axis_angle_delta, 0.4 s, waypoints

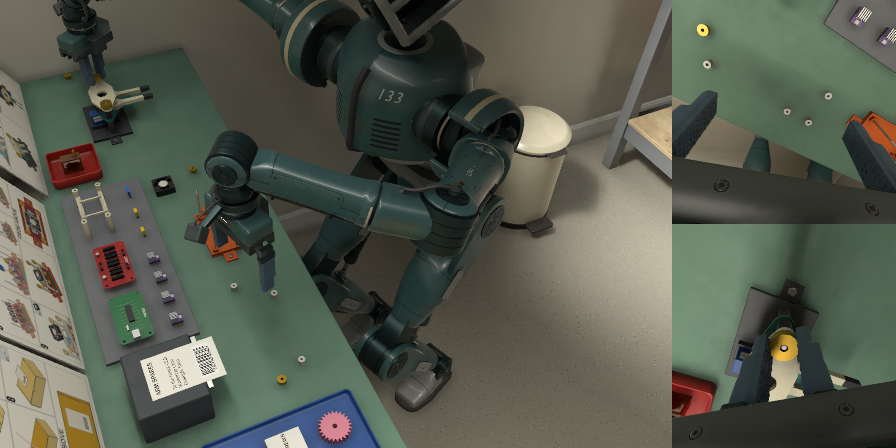R 397 -580 909, 0 0 -100, -95 -30 0, 22. L 508 134 991, 0 0 -100, 0 -100 0, 110. Base. Camera 899 772 1839, -47 -51 -72, -75 66 2

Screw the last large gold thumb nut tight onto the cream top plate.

right position: -0.1 0.0 0.0; rotation: 0.00 0.00 -1.00 52.2; gripper: 1.2
left position: 0.0 0.0 0.0
